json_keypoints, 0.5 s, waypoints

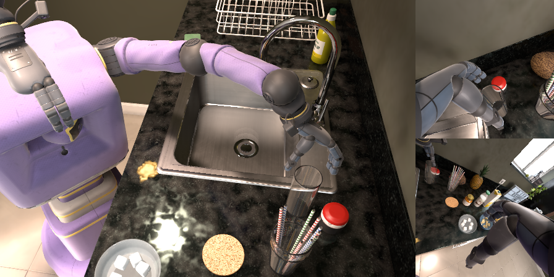R 449 8 1283, 0 0 -100, 100 0 0, 83, tips 17 -11 104, 26 92 107, 7 92 107. L 749 416 1092, 21 -26 -94, -55 -83 11, 83, tips 17 11 104, 26 -92 106, 7 -92 106. Camera 974 -29 1700, -53 39 -75, 60 80 -1
{"right": {"points": [449.5, 8.1, 1403.4, 397.8, 7.9, 1283.5, 500.4, 8.0, 1283.2], "thumb": [16.7, -10.8, 104.2], "index": [26.3, 91.7, 106.6], "middle": [7.2, 91.7, 106.6]}, "left": {"points": [724.3, 447.8, 1205.3, 720.9, 373.7, 1097.9, 777.1, 458.8, 1086.4], "thumb": [16.8, 10.8, 104.2], "index": [26.3, -92.1, 106.5], "middle": [7.2, -92.1, 106.5]}}

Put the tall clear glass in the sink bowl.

{"right": {"points": [449.2, 8.3, 1403.4, 397.8, 8.3, 1283.5, 500.4, 8.3, 1283.3]}, "left": {"points": [725.4, 448.1, 1162.9, 723.6, 376.7, 1055.1, 776.4, 456.6, 1044.4], "thumb": [16.9, 4.4, 105.6], "index": [26.3, -86.1, 106.5], "middle": [7.2, -87.1, 106.5]}}
